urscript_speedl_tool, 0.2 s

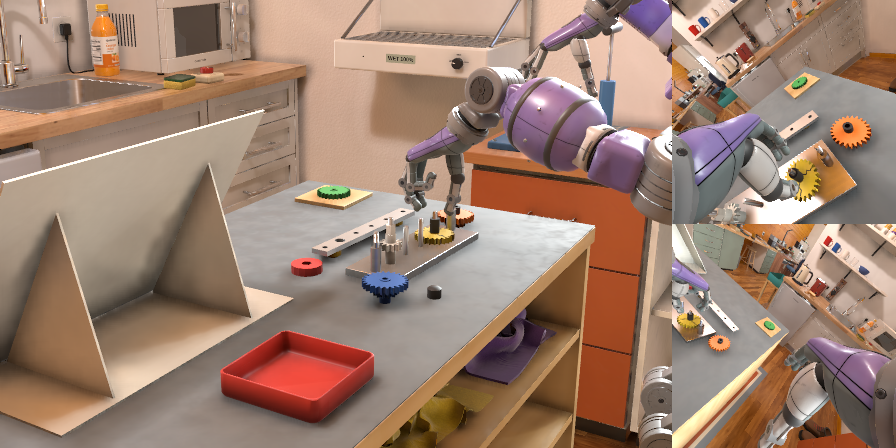R 402 274 1619, 0 100 0, -94 0 34, 96, tips 15 -12 123, 21 106 124, 4 106 125, -13 107 122. L 155 416 1380, 0 100 0, 81 0 -58, 38, tips 15 -21 124, 23 -74 125, 6 -73 125, -10 -40 66. Base. Camera 489, 0 31 95, 100 1 0

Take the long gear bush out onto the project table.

speedl(in_tool([0.000, 0.000, 0.000, 0.00, 0.00, 0.00]), a=5) # right
rq_move(0) # right
set_thumb([0.000, 0.000, 0.000]) # right
set_index([0.000, 0.000, 0.000]) # right
set_middle([0.000, 0.000, 0.000]) # right
set_ring([0.000, 0.000, 0.000]) # right
speedl(in_tool([0.005, 0.009, 0.070, 0.00, 0.00, 0.00]), a=5) # left
rq_move(182) # left
set_thumb([0.000, -0.030, -0.001]) # left
set_index([-0.002, 0.019, 0.000]) # left
set_middle([-0.001, 0.026, 0.000]) # left
set_ring([0.000, 0.000, 0.000]) # left
set_base([0.000, 0.000, 0.00])
